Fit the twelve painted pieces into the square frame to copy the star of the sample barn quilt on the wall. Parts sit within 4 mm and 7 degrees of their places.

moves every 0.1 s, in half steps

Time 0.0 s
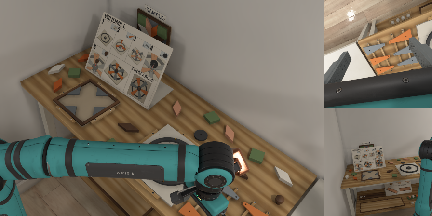C545 R543716375500600500441500581110

R496498500500500500464
R493500507
R486506515
R479516530
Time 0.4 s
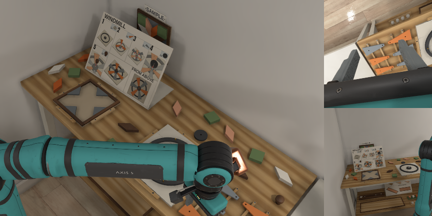C545 R542717376500600500441500581074

R467524545
R458536562
R446544577500498498500
R434554594
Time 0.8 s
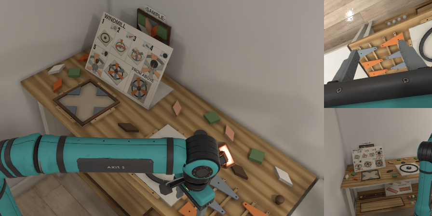C545 R535723386500600500441500580074

R425562607
R420566617500498500500
R417568620
R415568624502498500500
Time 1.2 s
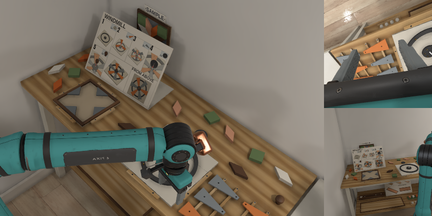C545 R523734405500600499440501580074

R415566624
R413564624
R413564624502498500500
R413562626
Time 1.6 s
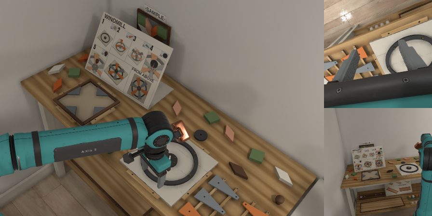C545 R510745425500600499439501579074

R413560626
R413558628
R413556628502498500500
R413552628
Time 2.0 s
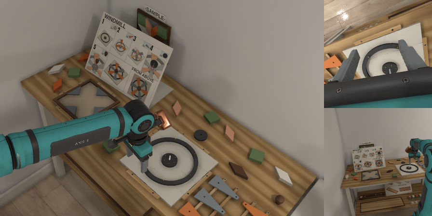C545 R496755445501600499438501579074

R413548630
R410542632504498500500
R410534634
R413528628
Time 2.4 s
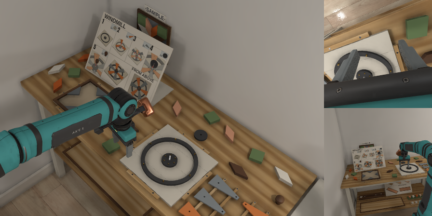C545 R482762466501600499438501578074

R420520617
R434522598
R448526575502498502500
R465530551
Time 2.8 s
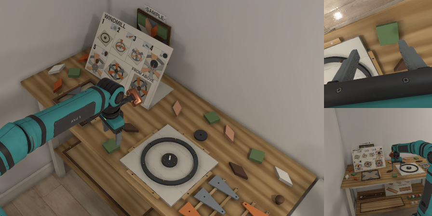C545 R471766481501600499437501578074

R479528528
R491520511
hold
R498502500
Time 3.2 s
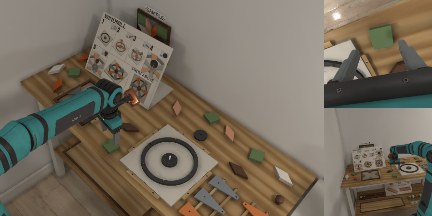C545 R470769484500600500437500578074

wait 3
R500498498
R500496498
R498496498
R498496498
hold
hold
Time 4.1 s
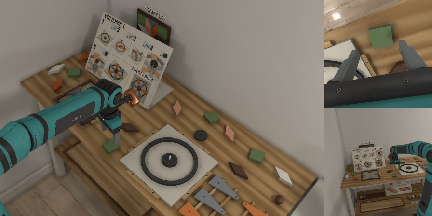C545 R470769484500600500437500578074

R500524504500500500493
R499550512
R499574514500502500500
R497578510
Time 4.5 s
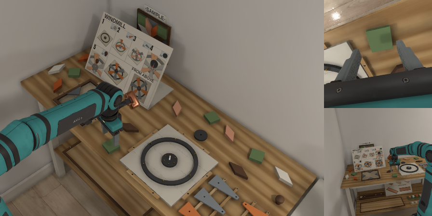C545 R470775486500600500437500578067

R498568504
R498550502
R498532500
R500518498
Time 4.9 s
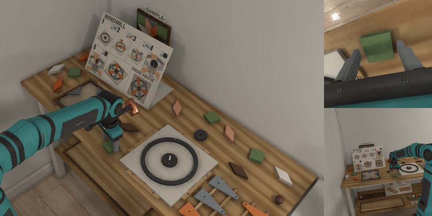C545 R469785486500600500437500578067

R500508498
hold
hold
R498498498500500500480
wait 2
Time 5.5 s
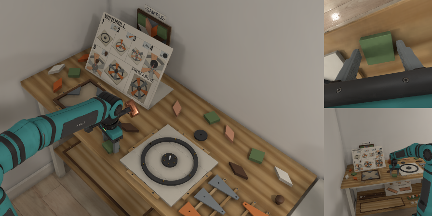C545 R469786486500600500437500578067

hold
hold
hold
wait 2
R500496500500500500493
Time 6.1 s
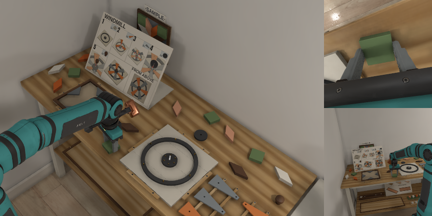C545 R469786486500600500437500578053

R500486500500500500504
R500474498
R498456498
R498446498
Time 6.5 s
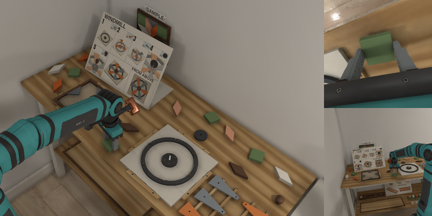C545 R469782486500600500437500578054

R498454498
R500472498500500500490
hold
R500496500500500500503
